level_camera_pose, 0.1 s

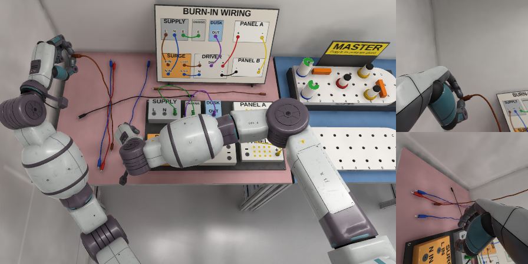R -144 1045 441, 33 87 36, -74 0 67, 33, tips 21 31 153, 33 85 155, 9 85 154. L -328 765 593, 34 66 67, 25 63 -74, 0, tips 24 -44 133, 27 -70 135, 9 -56 78. Base. Camera 1201, 7 91 41, 100 -7 0
R464761360533587536426500567033t500500500i500500500m500500500 L418691398534566567525563426000t500500500i500500500m500500500 B500500500

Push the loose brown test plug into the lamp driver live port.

Rm500501500 L419691399534566567525563426000t500496499i501506496m500500501
